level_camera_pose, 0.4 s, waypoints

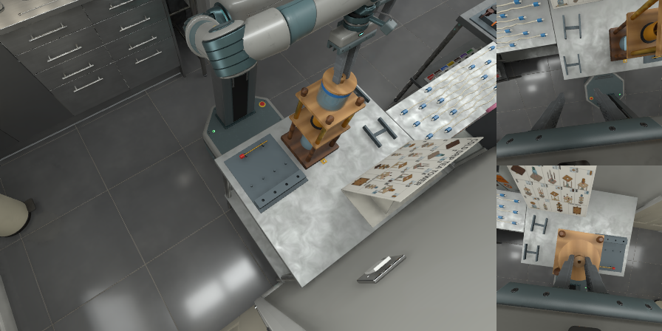R 297 659 574, 10 98 -14, -83 0 -56, 27. L 469 727 867, 0 100 0, -83 0 -56, 73. Base. Camera 1901, 2 92 39, 100 -2 0
R574665394510598486417500444027 L617682467500600500417500444073 B500500500

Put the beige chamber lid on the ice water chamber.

R574665394510598486417500444050
